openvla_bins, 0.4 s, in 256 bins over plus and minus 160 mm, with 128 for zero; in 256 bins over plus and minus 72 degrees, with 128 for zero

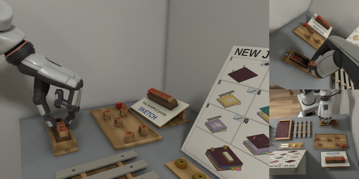R -199 86 569, -3 96 27, 89 -10 46, 7, tips 22 44 176, 23 81 178, 10 64 89, -14 61 79, -31 59 72. Base. Camera 295, 2 -96 -27

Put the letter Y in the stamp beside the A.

128 133 128 128 128 128 0 127 113 133 125 143 133 128 128 128 128 128 128 128 128 128 128 128 128
